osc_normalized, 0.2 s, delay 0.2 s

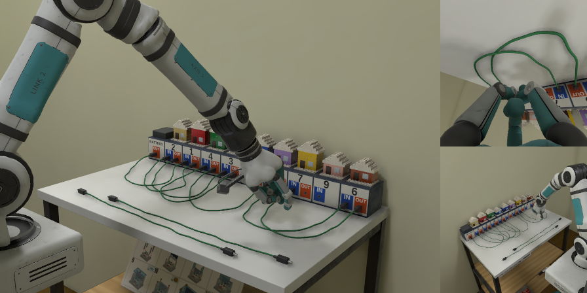R 630 -237 52, 44 -30 -85, 90 9 43, 22, tips 0 14 126, -14 8 107, 11 15 146, 16 -19 81, -18 -6 146. Base. Camera -357 -831 504, 76 60 -27, 62 -78 2

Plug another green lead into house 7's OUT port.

[-0.253, -0.126, 0.002, 0.001, 0.002, -0.368, 0.63, 0.000, -0.002, -0.006, 0.000, 0.000, 0.000, 0.000, 0.000, 0.000, 0.000, 0.000, 0.000, 0.000, 0.000, 0.000, 0.000, 0.000, 0.000]
